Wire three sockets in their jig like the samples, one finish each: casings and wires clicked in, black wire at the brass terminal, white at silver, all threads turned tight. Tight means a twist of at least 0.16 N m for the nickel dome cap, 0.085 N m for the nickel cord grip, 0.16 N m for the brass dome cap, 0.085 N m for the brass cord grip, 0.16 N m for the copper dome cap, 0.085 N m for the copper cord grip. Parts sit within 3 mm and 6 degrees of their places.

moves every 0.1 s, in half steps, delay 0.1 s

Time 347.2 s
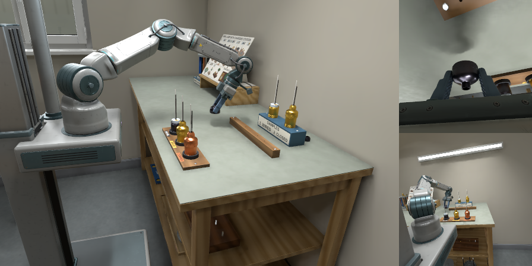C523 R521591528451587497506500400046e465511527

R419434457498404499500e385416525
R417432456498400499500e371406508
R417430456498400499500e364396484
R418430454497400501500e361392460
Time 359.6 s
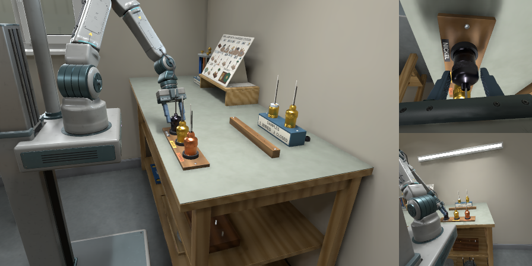C523 R482592494523587456589500546053e415471520

R496510498500602500500
R496512498500618500500e572548534
R496512500500626500500e580552529
R496512500500628500500e584548517
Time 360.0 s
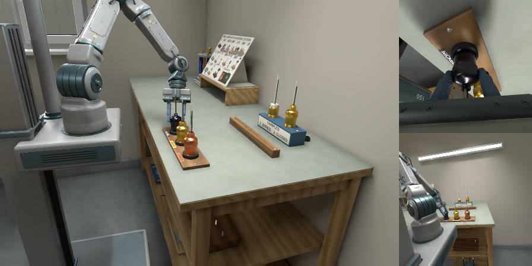C523 R481593494493587451599500485046e425478525

R496512500500628500500e584538504
R496512503500628500500e578532494
R496512503500628500500e569524485
R498512504499626502500e560516480
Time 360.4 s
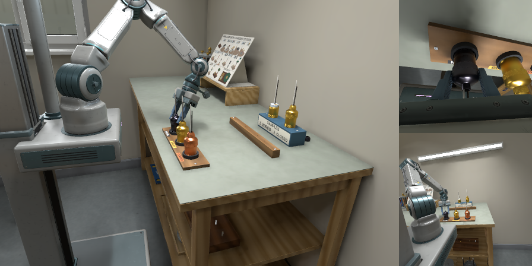C523 R480593495457587475551500414046e440484525

R500512504499620502500e549508476
R501510503497600501500e532502478
R500506500498530499500e507502495
R500504496498454499510
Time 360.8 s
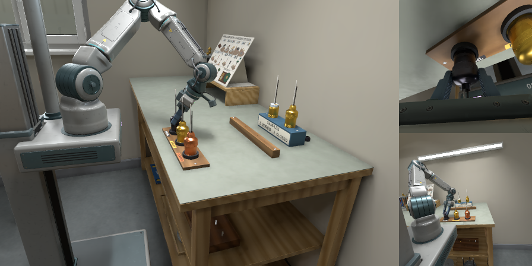C523 R480593496451586511480501402046e449485520

R498500495498400499507e468502526
R500498496500380500500
R500496496501374498500e439488524
R503498495501374498500
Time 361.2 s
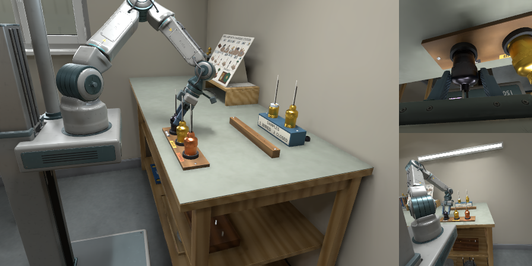C523 R480593495451586488525500403053e444485524

R503500495501374498500e422474510
R506500497501374498500
R505500498498374499500
R504500500498376499500
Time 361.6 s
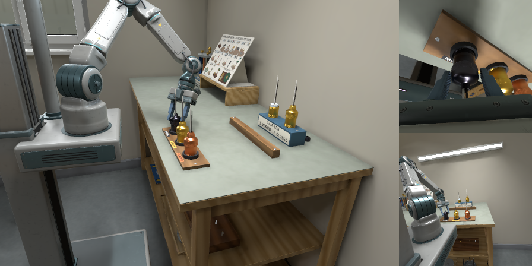C523 R481593494479587455591500458053e430480526

R504500500501386498500e432462470
R504502502501408498483
R502504501500474500500
R498508499500544500500
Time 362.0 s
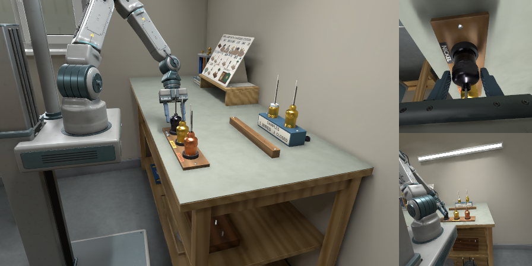C523 R481593494518587453594500535047e416472521

R496510498500598500500
R496510500500620500500e571550538
R496510500500628500500e578552533
R497512501498630499500e583548519
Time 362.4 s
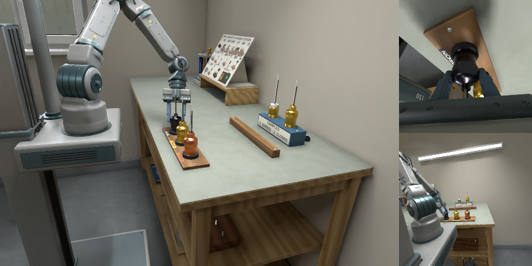C523 R481593494493587451599500486046e425477525

R497512501498630499500e583540506
R498510504500630500500e580532495
R498510504500630500500e571524486
R500510504497630501500e561516478
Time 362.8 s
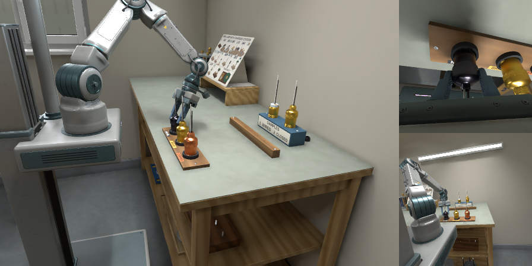C523 R480593495457587474552501415046e440484525

R501510503497624501500e549508476
R502510501499602502500e534502479
R503506499499532502500e511504497
R502502496498456499510
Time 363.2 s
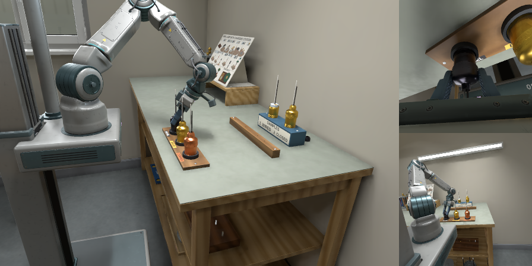C523 R480593496451587510481501402046e449485520

R500500496496402498507
R500498496498382499500e453498529
R503496495500376500500
R505498496500374500500e432484521
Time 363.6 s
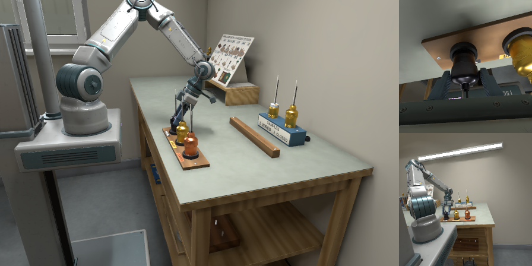C523 R480593495452587488525500403053e444485523

R505500496501374498500
R504500497501374498500
R505500498500374500500e421462487
R505500498498376499500
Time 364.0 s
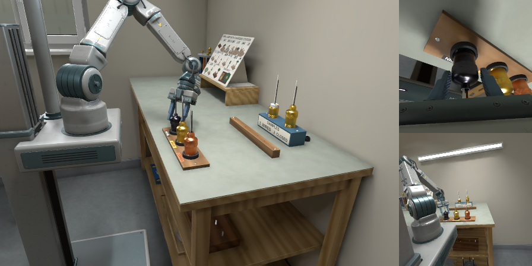C523 R481593494479587455591500458053e430480525

R504500500499386497500
R504502502501408498483
R502506501500474500500e488496498
R500508500500546500500
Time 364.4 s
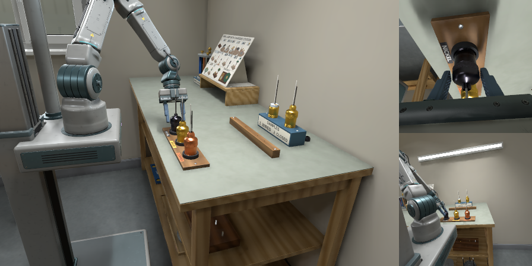C523 R481593494518587453594500535046e417472520

R498510499500598500500
R496512498500620500500e572548539
R496512500500630500500e578552533
R496512503501630498500e581546518
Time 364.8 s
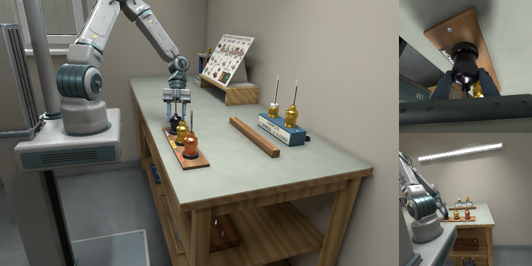C523 R481593494498586450600501497045e425477525

R496512503500630500500e581540505
R499510502498630499500e578532494
R498510504498630499500e572522484
R501510503498630499500e561514478
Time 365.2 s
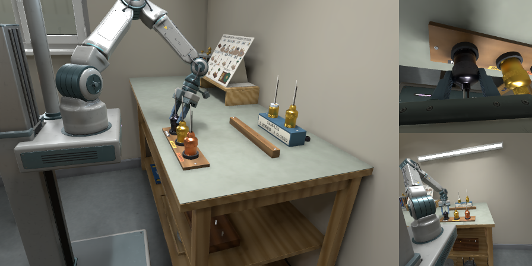C523 R480593495457587474552501415045e440484525

R500510504499624502500e549508476
R501510503499602502500e534504479
R502506501497532501500e509504496
R502502496498456499510
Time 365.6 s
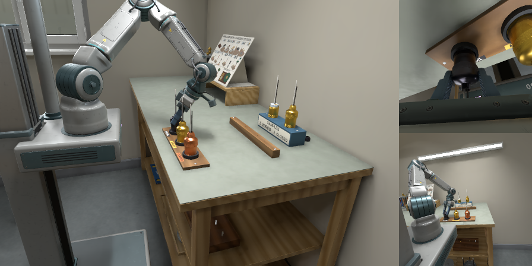C523 R480593496452587514474501403045e449485520

R500500496498402499507e467504528
R502498496498382499500
R502498496498376499500e442492528
R504498497501374498500
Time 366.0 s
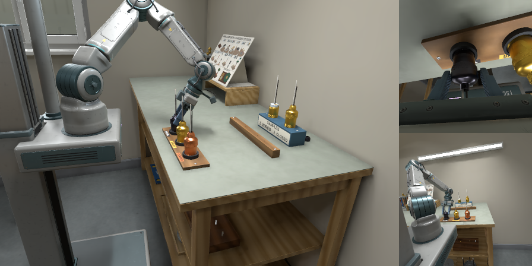C523 R480593495452587488525500403052e444485523

R505500496500374500500e425474510
R505500496500374500500
R504500497498374499500e420464489
R505500498501376498500
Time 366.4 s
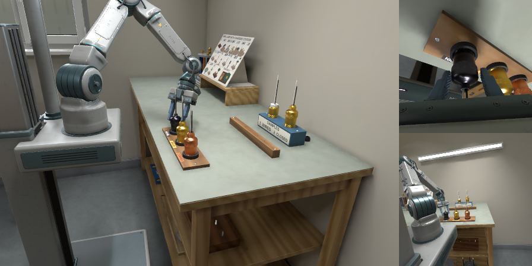C523 R481593494479587455591500458052e430480526

R504500500501386498500e432462470
R504500502501402498500
R504500502500440500500
R502500501
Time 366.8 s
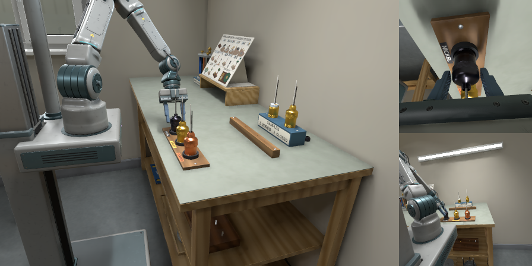C523 R481593494518587454593500537052e416472520

R502502501500498500500
R500500500
hold
R501502498500520500483
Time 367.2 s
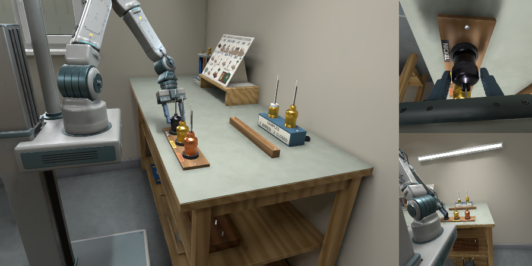C523 R482593494523587456589500546052e415471519

R499506497500552500500
R496508498498586499500e543536539
R495510497500610500500e560546541
R496510500500624500500e574550535
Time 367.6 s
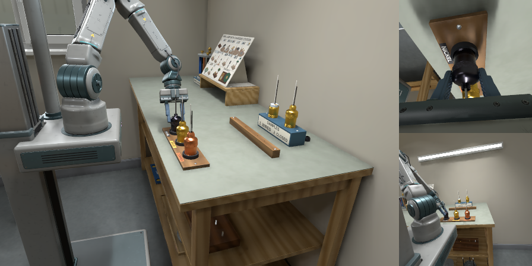C523 R481593494512587452597500525046e420474522

R496510500501628498500e582546521
R497510501499628497500e581540509
R497510501500628500500e580534499
R498510504500628500500e572526489
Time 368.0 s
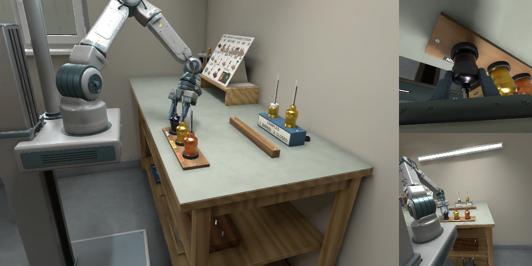C523 R480593494468587462576500435046e435482526

R498510504498628499500e564518482
R500510504498624499500e552508475
R501510503498618499500e540502476
R502506501
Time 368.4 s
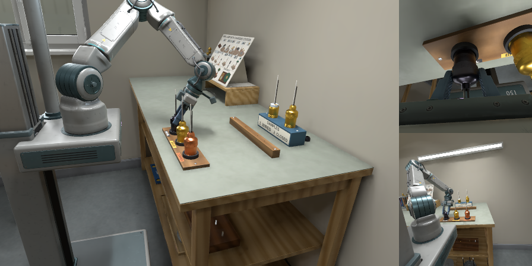C523 R480593496450587501499501400046e447485522

R501502498498490499500
R500500496498422499510
R501498494498388499507e459502526
R501498494500376500500
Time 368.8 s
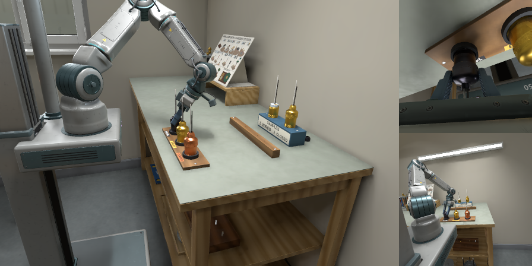C523 R480593495450587504493500400054e448485521

R503498495500374500500e435488524
R505498496501374498500
R505500496499374497500
R504500497499374497500e417464494
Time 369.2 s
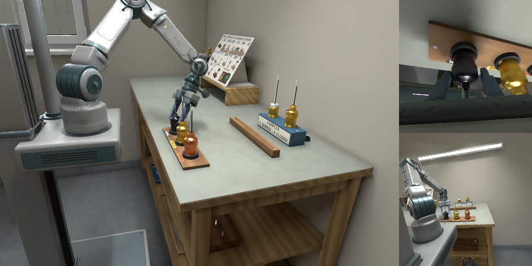C523 R480593494465587464572500430053e436482525

R504500497498374499500
R504500500500380500500
R504500500500390500500e440464468
R502504501500438500483
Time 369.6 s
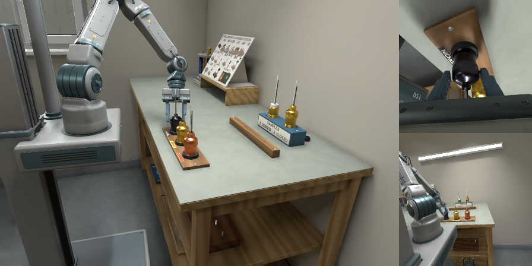C523 R481592494506587450599500511053e420474522

R500508500500512500500
R502508501500576500500
R498510499500610500500
R496510500500626500500e574550535
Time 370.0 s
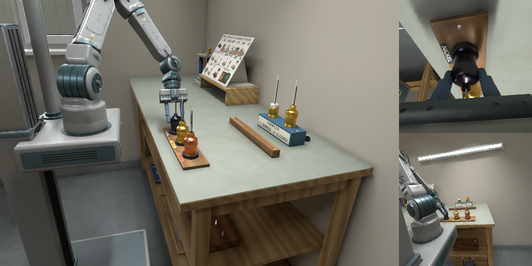C523 R481593494508587451599500517046e420474522

R496510500500630500500e579550526
R497510501498630499500e581544514
R496510503498630499500e580534499
R498510504498630499500e574526489
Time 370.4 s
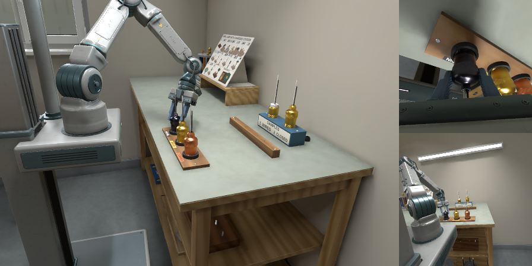C523 R480593494468587462577501436046e435482526

R500510504498630499500e564518482
R500510504498626499500e553510476
R501510503497620501500e540504476
R502506501e521502486
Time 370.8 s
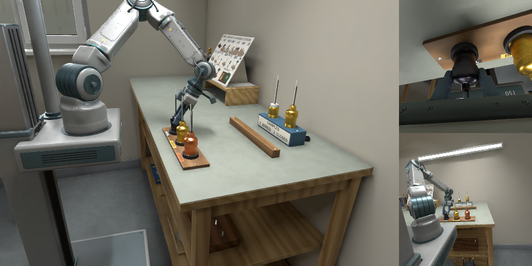C523 R480593495450587501500501400046e447485522

R501502498497492501500e496504507
R500500496496424498510
R501498494498390499507e460502528
R503496495498378499500
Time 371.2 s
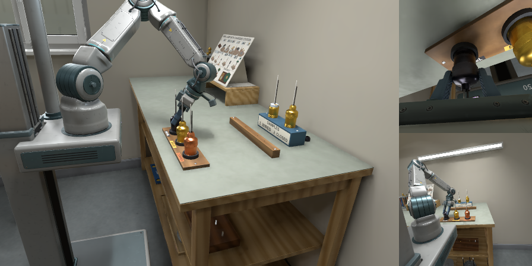C523 R480593495450587503494500400055e447485521

R502498496498374499500e436488522
R504500497500374500500
R505500496500374500500e425472505
R506500497501376498500
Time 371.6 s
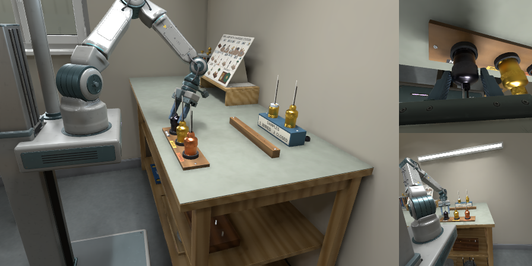C523 R480593494466587464572500431053e436482525

R505500498499376497500
R504500500498380499500e427462475
R504500500500390500500
R502502501500438500483
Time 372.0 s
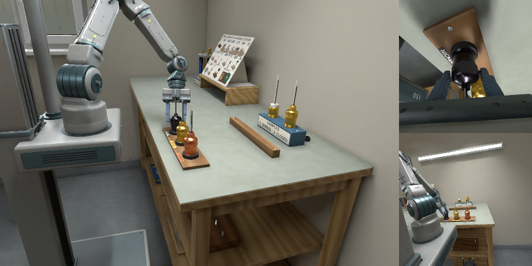C523 R481592494506587450599500511053e421474522

R500506500500512500500
R500510500498576499500e540534535
R498510499500610500500e562546540
R496510500501624498500e572548534
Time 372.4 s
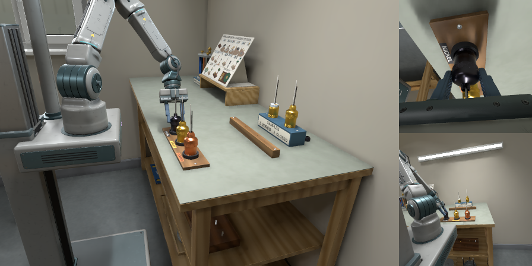C523 R481593494508586450599500517046e420474522

R497510501501630498500e582546521
R496510503500630500500e583542510
R498510504500630500500e581534498
R498510504498630499500e574526489
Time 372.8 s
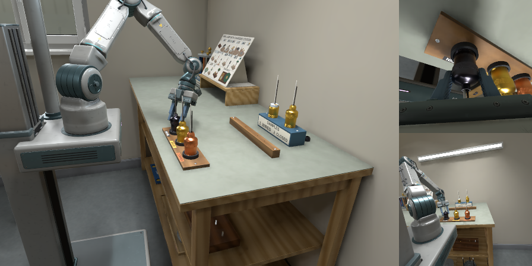C523 R480593494472587458583500445046e435482526

R500508504498630499500e564518482
R500508504498626499500e551510477
R501508503498620499500e538502475
R502506501
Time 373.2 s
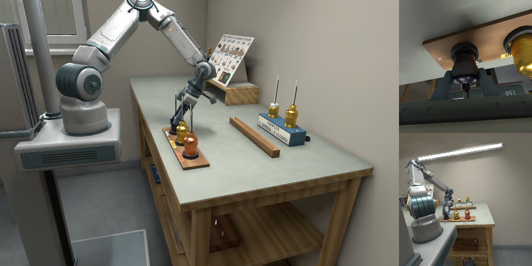C523 R480593495450587501500501400046e447485522

R501502498498492499500
R500500496496424500510
R503498495498390499507e462504529
R503496495500378500500
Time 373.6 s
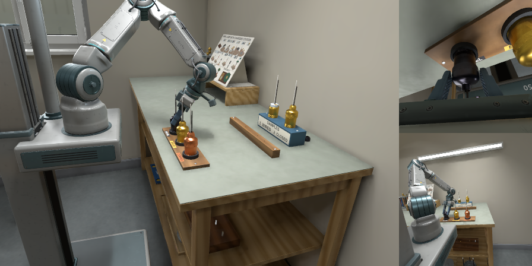C523 R480593495451587508484501401051e448485521

R503498495498374499500e435488524
R504498497498380499500
R504500497500390500500e433476507
R503502499500438500483
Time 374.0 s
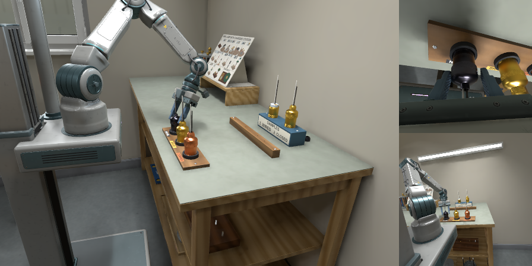C523 R480593494465587464571500430053e436482525

R500506500500512500500
R497510501500576500500
R497510501500610500500e567528497
R496510503500624500500e571528490
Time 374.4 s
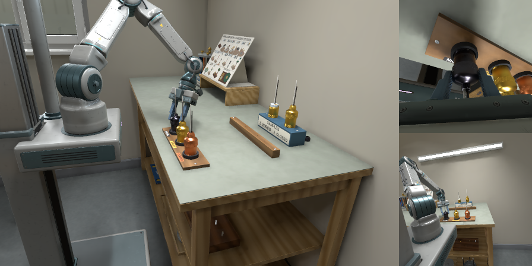C523 R480593494471587459581500441046e435482526

R498512504500630500500e567522481
R500512504500628500500e556512476
R500512504500620500500e543504475
R501510503499592502500e528502481
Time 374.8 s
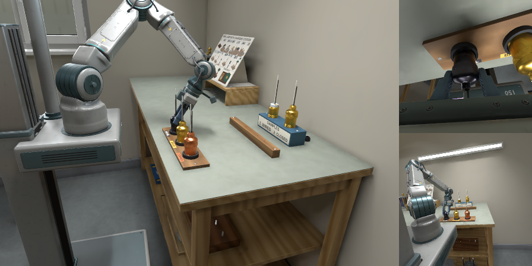C523 R480593495451587495511500401046e447485522

R500510500499550502500
R500510500
hold
hold
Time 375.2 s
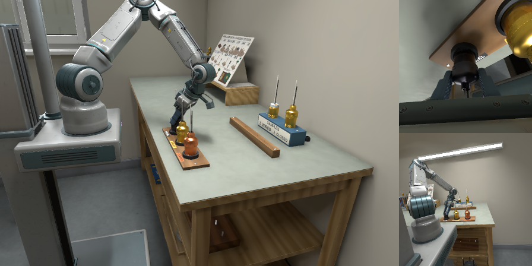C523 R480593496454587520461501408046e450484519

hold
R500506500
R500502500500502500510
R500500500500502500507
R500498500
hold
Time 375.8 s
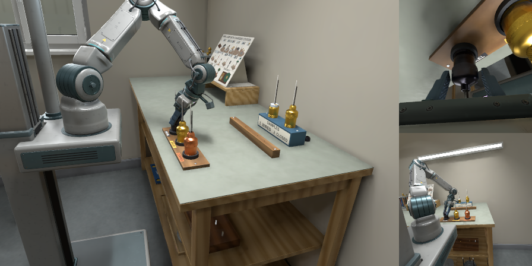C523 R480593496454587520461500408056e450484518

hold
hold
hold
hold
R509484496
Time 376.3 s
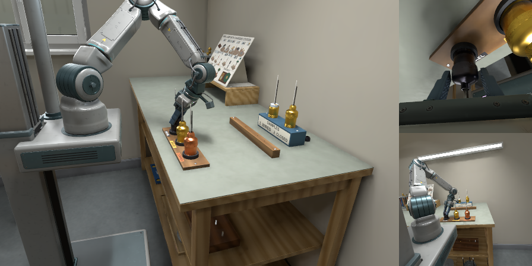C523 R480592496454587520460500408053e450484518

R517466493
R524456490
R521456491
R511448497500506500500e482480488
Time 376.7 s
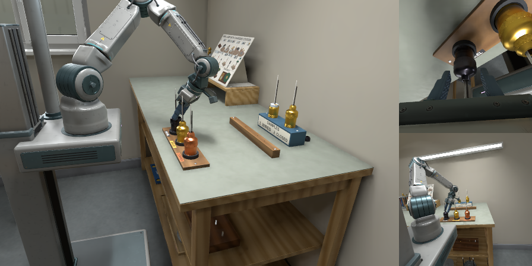C523 R483587494455587520460500408053e449482516

R499440502497510501500
R487444507497512501500
R483450511500512500485
R474436515502518501500
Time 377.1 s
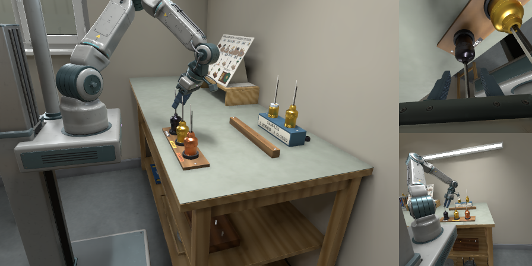C523 R483575495456587522454499411053e443476513

R464412521500524500500e420444462
R456394524500530500500e400438449
R455392526500530500500e395442437
R465404520501524503500e413456438
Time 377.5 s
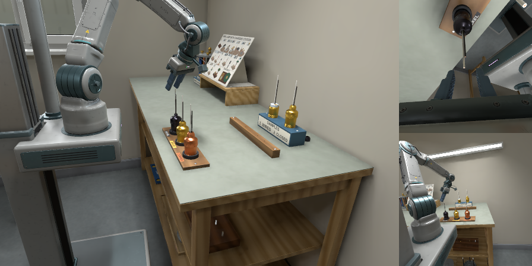C523 R476557500461587530439500421038e427465506

R477426513501516503500
R489458508499508502500
hold
R500498500
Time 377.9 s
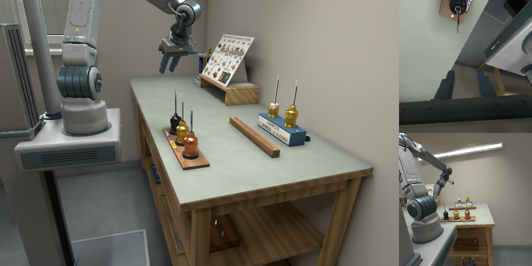C523 R472544502464587534431500427038e413459497

hold
hold
B500500498
B499500493
B498500486
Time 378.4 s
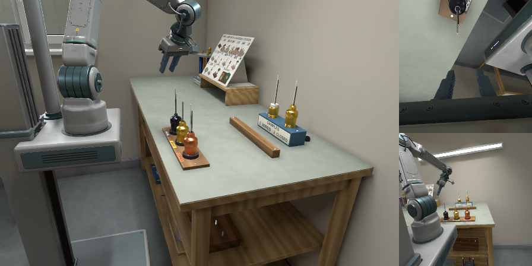C523 R472544502464587534431499427038e413459497

B496500477
B495500468
R501500498500502500500 B494500461
B494500454
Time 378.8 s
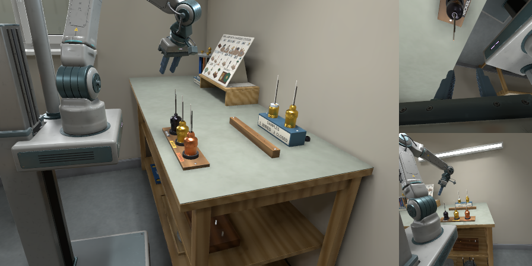C523 R473544497466587536427499431038e414459495

B493500448
B492501441
B490501435
B490501430
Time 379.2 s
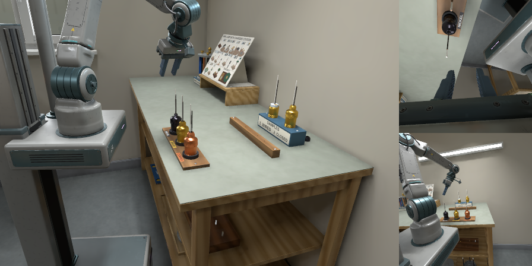C523 R475544484471587541418499443038e416459491

B489501426
B489501422
R501500498 B488501417
B488501414
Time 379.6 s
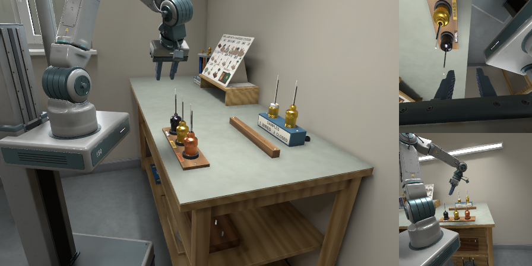C523 R474544466480587546408499461038e418459484

B487501412
B487501411
B487501410
B487501410
